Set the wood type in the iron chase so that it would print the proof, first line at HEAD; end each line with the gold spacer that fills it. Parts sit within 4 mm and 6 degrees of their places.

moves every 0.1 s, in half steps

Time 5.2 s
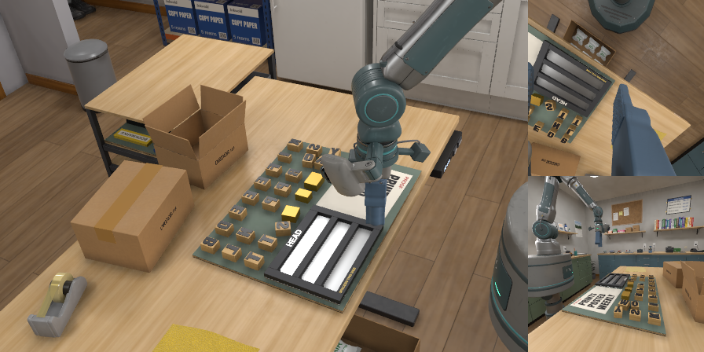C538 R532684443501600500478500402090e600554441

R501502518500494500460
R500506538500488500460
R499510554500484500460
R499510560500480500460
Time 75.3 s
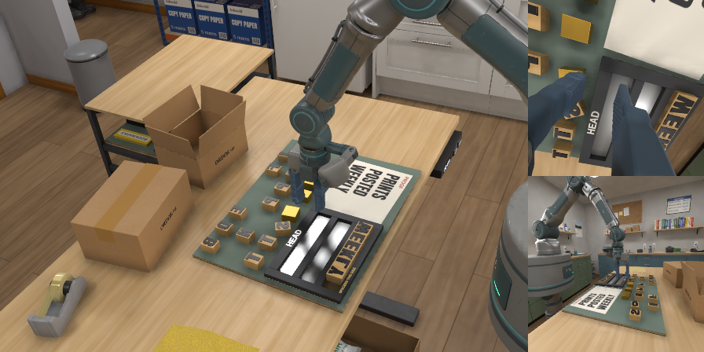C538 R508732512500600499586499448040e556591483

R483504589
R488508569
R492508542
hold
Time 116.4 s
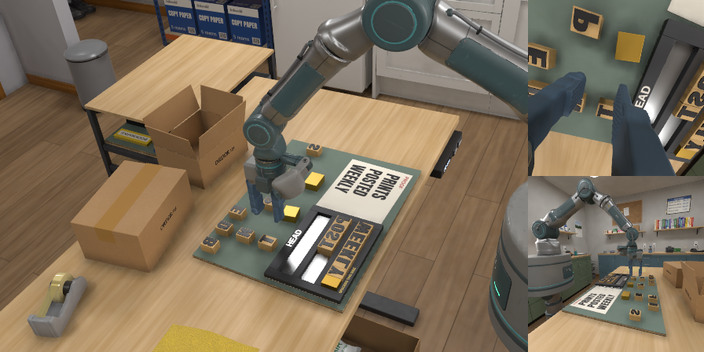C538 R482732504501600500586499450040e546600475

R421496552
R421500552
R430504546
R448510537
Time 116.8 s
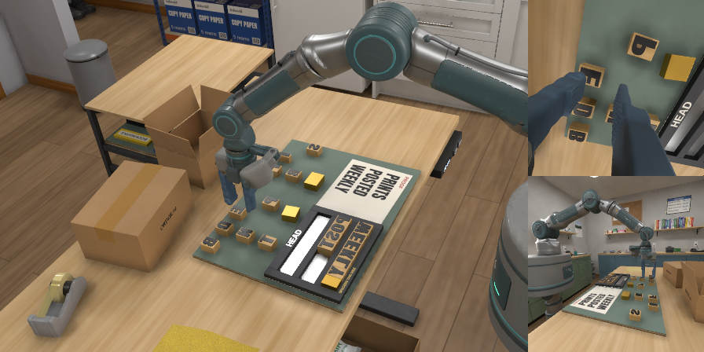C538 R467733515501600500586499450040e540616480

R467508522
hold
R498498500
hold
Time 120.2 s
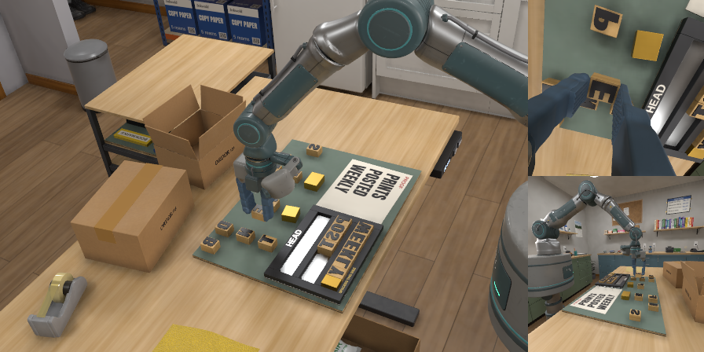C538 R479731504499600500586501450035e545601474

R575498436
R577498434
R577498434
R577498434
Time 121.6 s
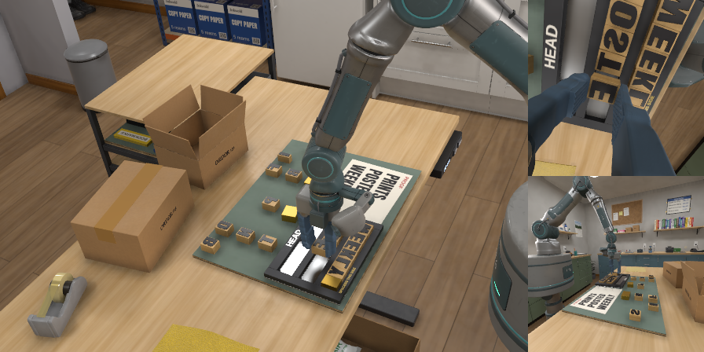C538 R512734474500600500586500450035e553585462

R500498500
hold
hold
hold
R502510498
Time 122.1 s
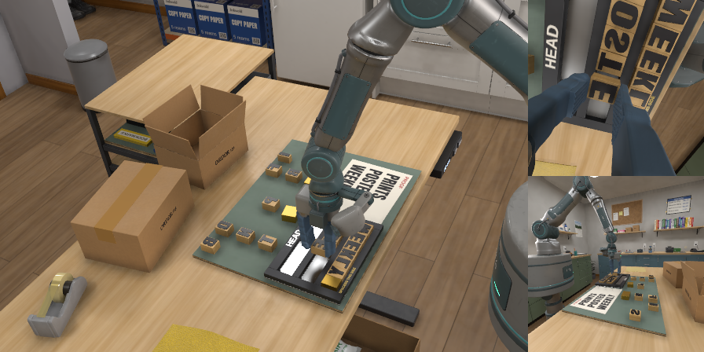C538 R511734474500600500586500450035e553585462

R502520498
R500524498
R502518500
R504510502
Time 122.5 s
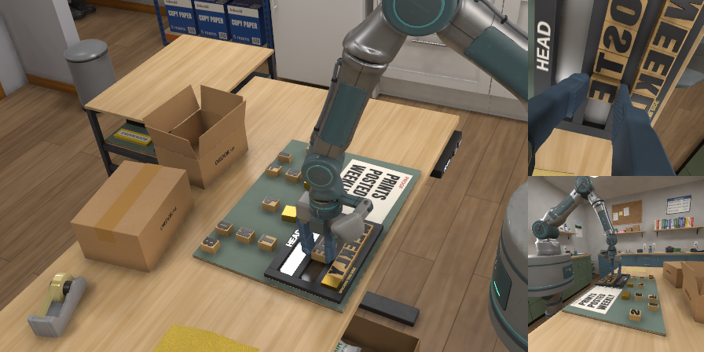C538 R511739474500600500586500450035e550588463

R504506506
R504502504
hold
hold
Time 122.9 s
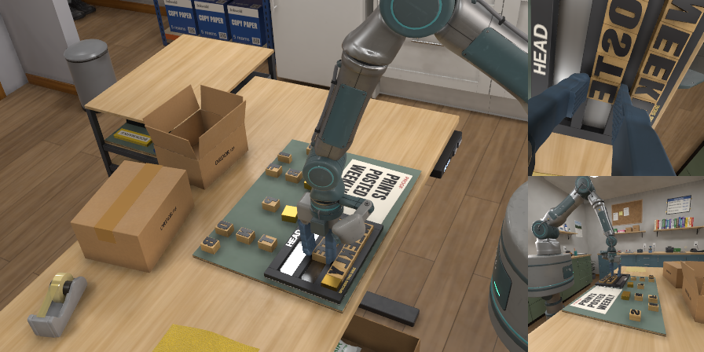C538 R512740475500600500586500450035e550589463

R502498500502500500510
R502498500502500500505
hold
hold
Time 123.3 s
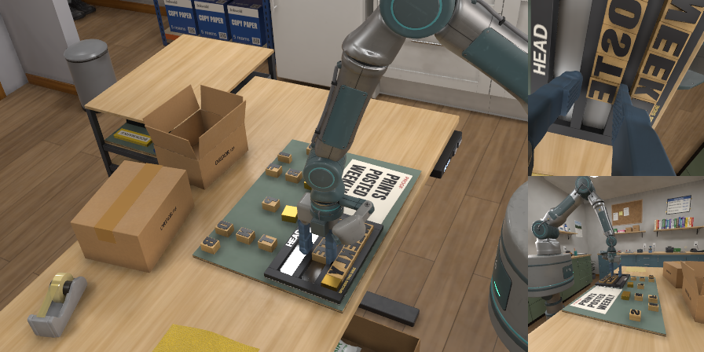C538 R512740475500600501586500450040e550589463

hold
hold
R502496500
R502494500
R502484500
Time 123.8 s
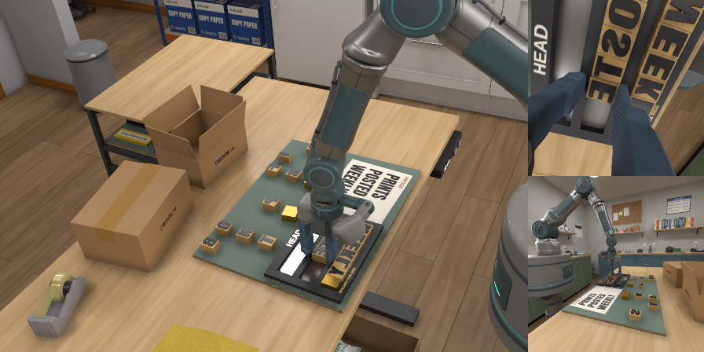C538 R512740475500600501586500450040e550589463

R504468498
R492462504
R471472516
R447486527
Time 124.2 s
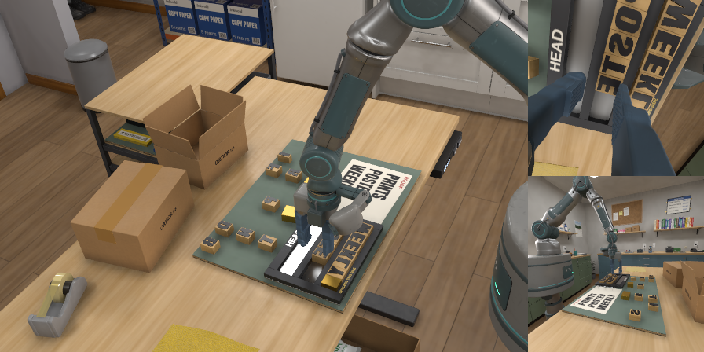C538 R509734476500600501586501450040e552586463

R428490536
R418490540
R416492545
R416496545500502502500
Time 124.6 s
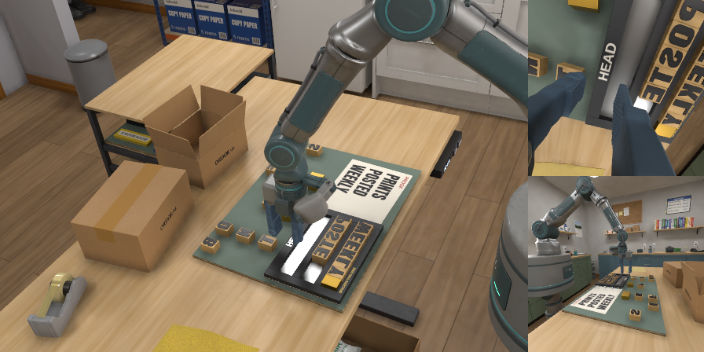C538 R492732485501600500586500450040e548593466

R414498543
R414498541
R414496543
R416498543
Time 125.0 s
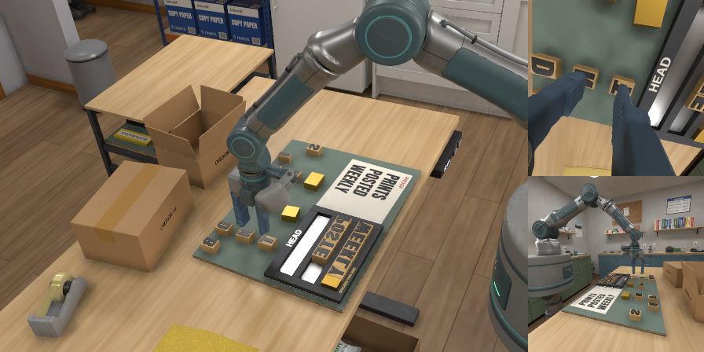C538 R474732494500600500586500449040e541605470

R416500543
R426504538
R441508529
R465508516
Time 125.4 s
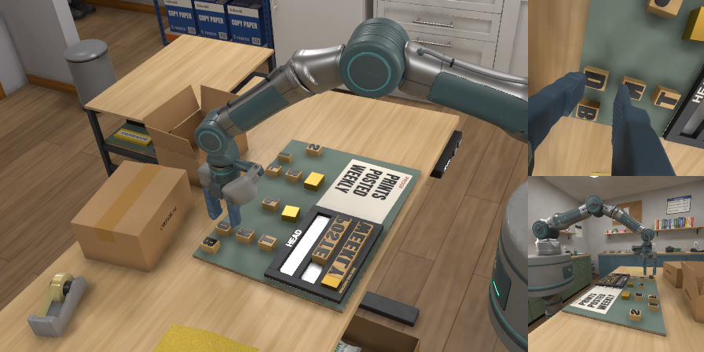C538 R458733503501600500586500449040e535621474

R486504505
R498498500
hold
hold
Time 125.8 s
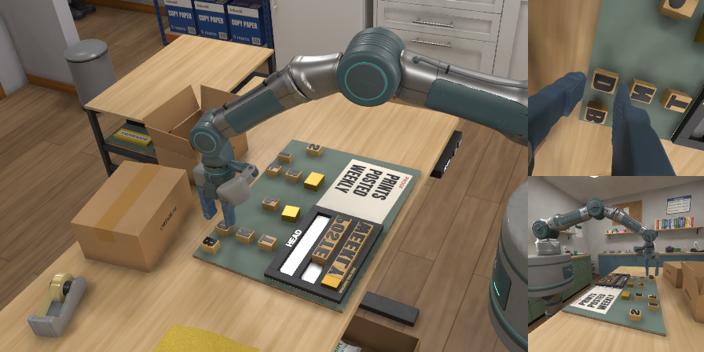C538 R456734504500600500586500449040e535624474

R502512498
R502524498500498500500
R504530498
R502524500
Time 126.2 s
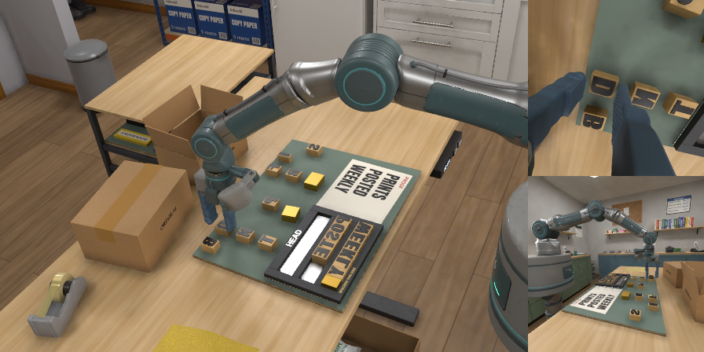C538 R456739504500600500586500450040e534627474

R502516500
R502512498
hold
hold
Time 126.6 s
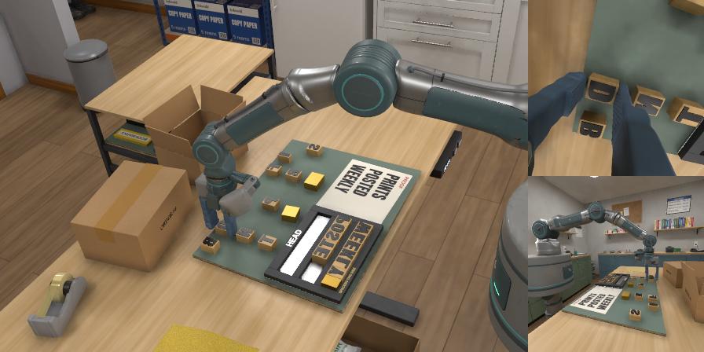C538 R456742504500600500586500450040e533630475

hold
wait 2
R504496498
hold
hold
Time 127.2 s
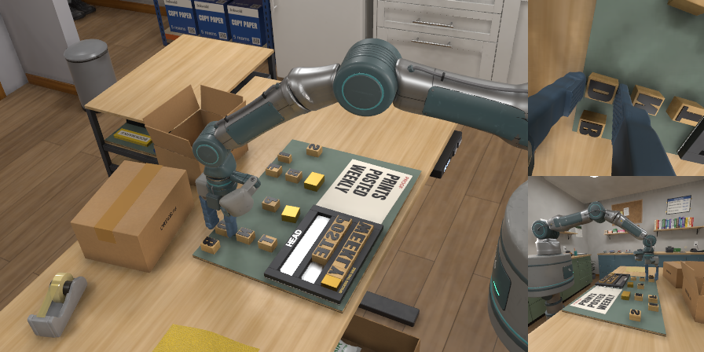C538 R456742504500600500586500450040e533629475

hold
R502498500500500500489
hold
hold
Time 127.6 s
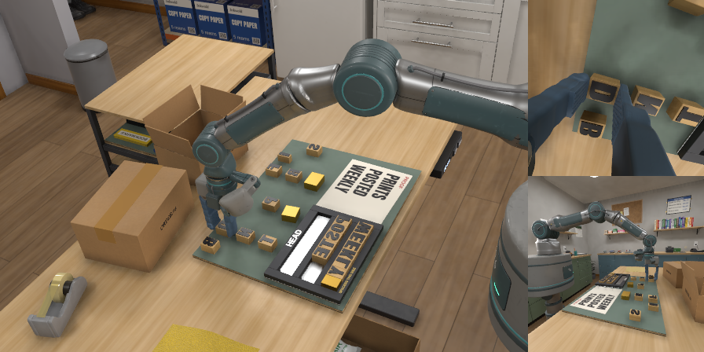C538 R456742504500600500586500450035e533629475

hold
R504492498
R504468498
R506444496500500500490
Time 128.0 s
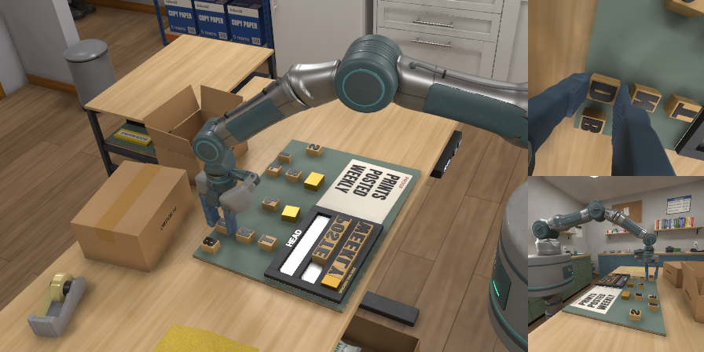C538 R456738504500600500586500450035e534627475

R521448485
R543466472
R562480459
R575486450
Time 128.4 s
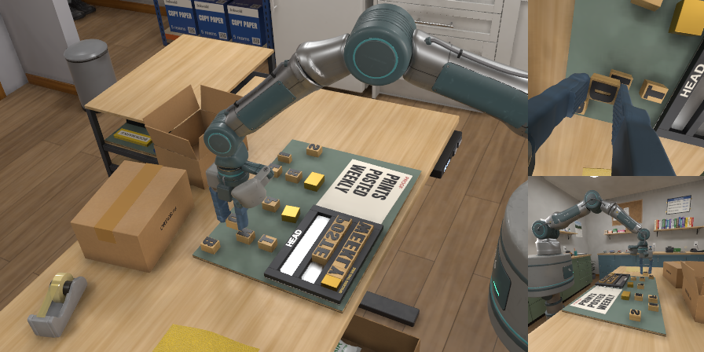C538 R466732497499600501586501450035e538613472

R581494446
R583496445
R583498445
R581498446
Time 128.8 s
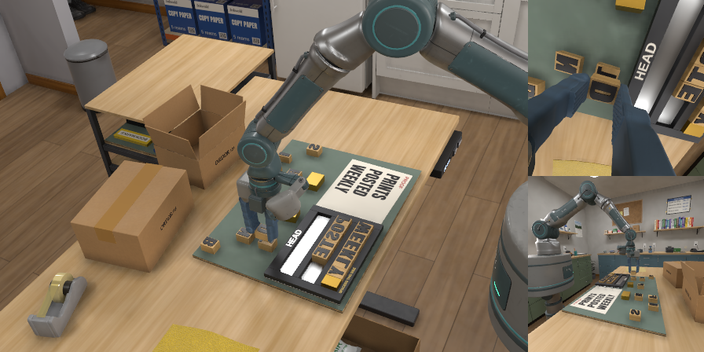C538 R483732485499600501586501450035e544598466

R581498446
R581498444
R581500444
R579502448
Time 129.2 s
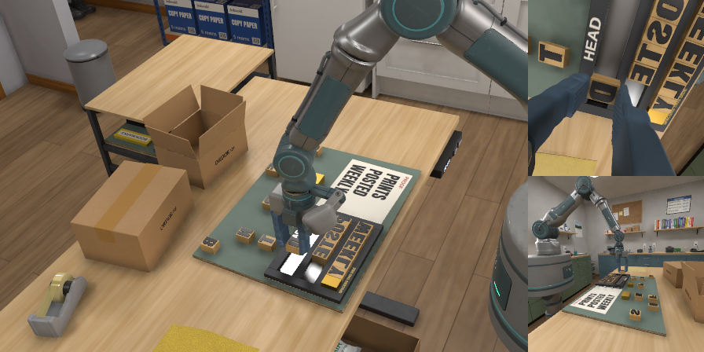C538 R500732474499600501586501450035e549588461

R566508458
R546512469
R525508485
hold
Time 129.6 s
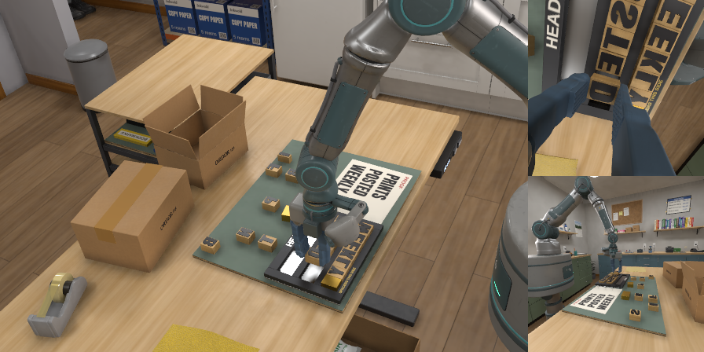C538 R508734468500600500587500450035e551586458

hold
R502498500
R502500498
R502508498
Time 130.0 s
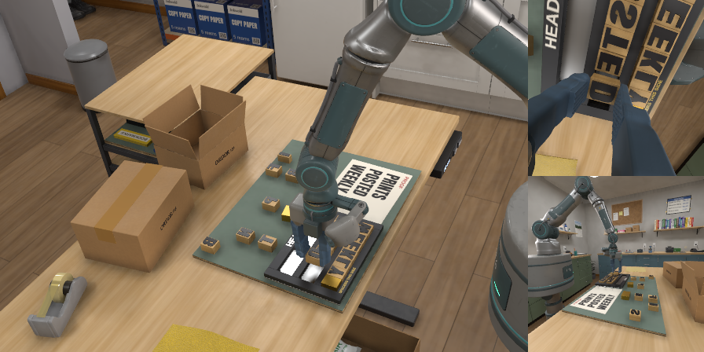C538 R508734468500600500586500450035e551586458

R500518500
R500522500
R502518500
R504512502
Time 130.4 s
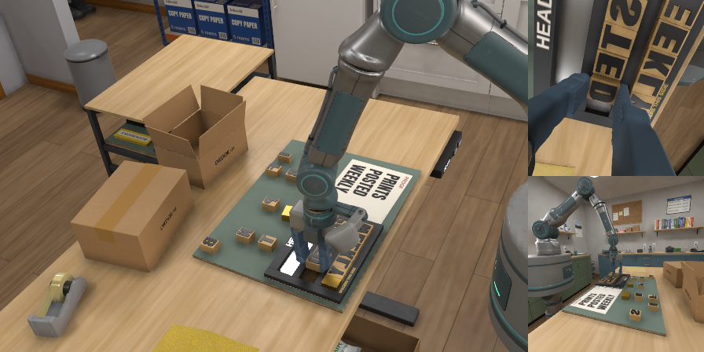C538 R508739468500600500586500450035e549589458

R506506506
hold
hold
R502498500
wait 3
R502498502
hold
hold
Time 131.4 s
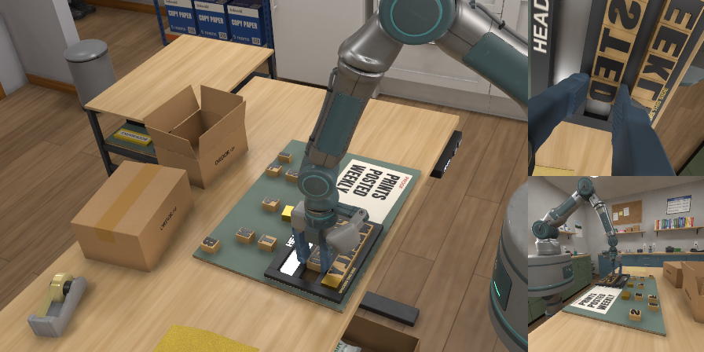C538 R508740469500600500587500450035e548590459

R502498502500500500510
R502498502500500500505
hold
hold
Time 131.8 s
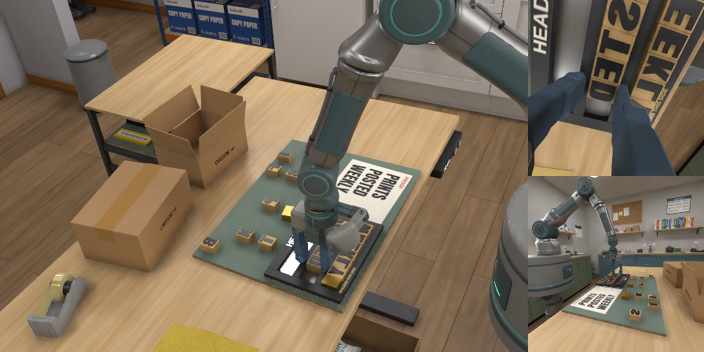C538 R508740469500600500586500450040e548590459

hold
R502496498
R502492498
R504476498
R504462502500504500500
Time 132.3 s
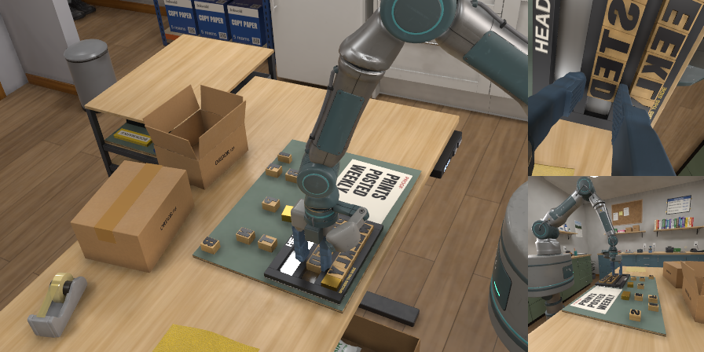C538 R509738469500600500586500450040e549588459

R495466522500524500500
R480480547500548500500
R468488574500570500500
R461490588500584500500
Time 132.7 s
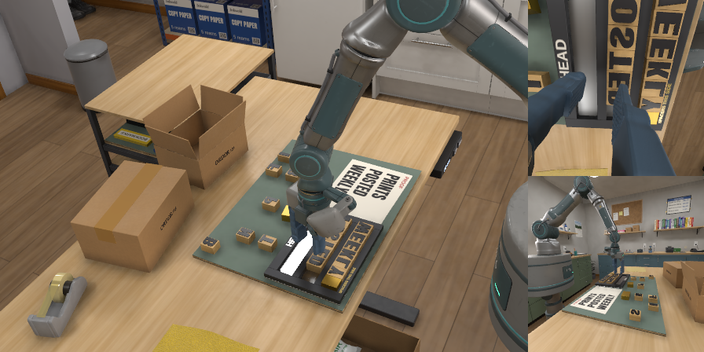C538 R505733478500600500566500425040e551587463

R459492594500592502500
R459496594500594502500
R459498594500592502500
R461502590502590500500
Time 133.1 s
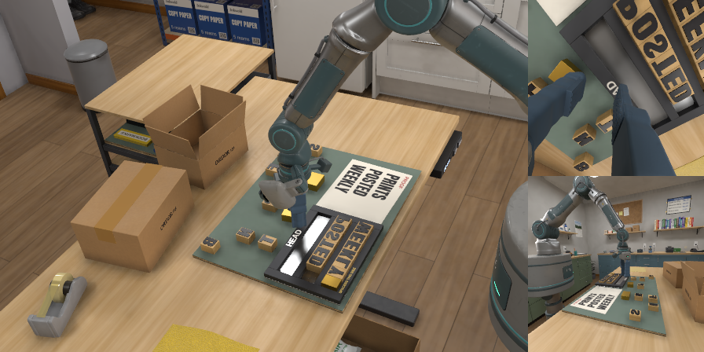C538 R496732498500600499504499400040e550594474

R468506574502574500500
R477510553502552502500
R489506527502528502500
hold
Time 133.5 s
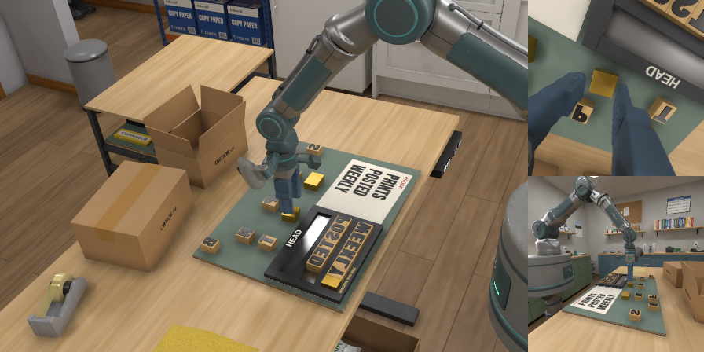C538 R491734511500600500464500407040e548600481

hold
hold
hold
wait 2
R500498496
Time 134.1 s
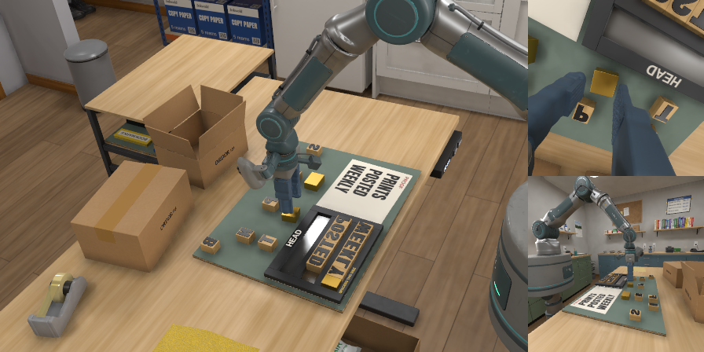C538 R491734511500600500463500407040e548600481

hold
hold
hold
R502510498
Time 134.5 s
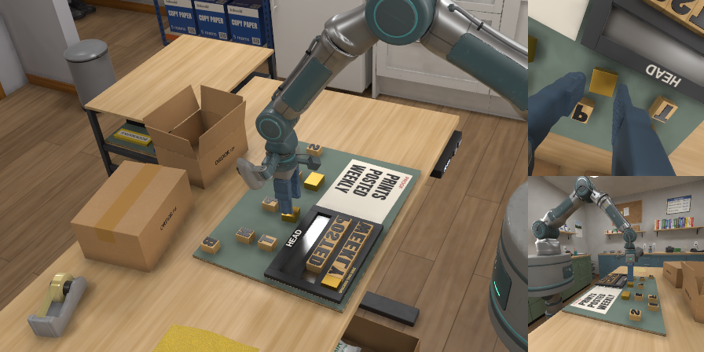C538 R490735511500600500463500407040e548600480

R502524500
R502530500
R504526498
R502518498
